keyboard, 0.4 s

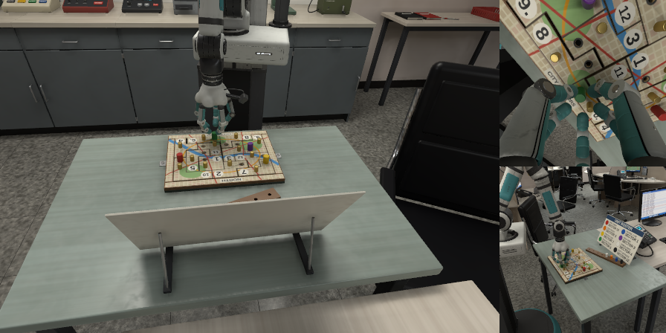R -94 498 837, 0 100 0, -96 0 -27, 33, tips 0 -25 147, 24 -8 147, 14 20 146, -15 20 146, -24 -8 146. Base. Camera 568, 2 62 79, 100 -4 0

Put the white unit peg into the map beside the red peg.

> d3 r3 s59 q2
